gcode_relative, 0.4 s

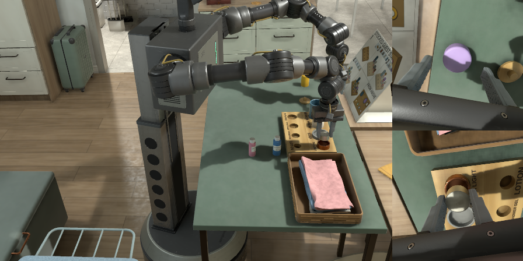R 597 17 87, 0 0 -100, -92 -39 0, 37. L 576 408 63, 0 0 -100, -95 -31 0, 81. Base. Camera 696 -1444 1081, -34 76 -56, 93 37 -6

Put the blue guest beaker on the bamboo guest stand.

T1 G91 G1 X0.5 Y-0.4 Z-5.9 A0.0 B0.0 C0.0 S34.1
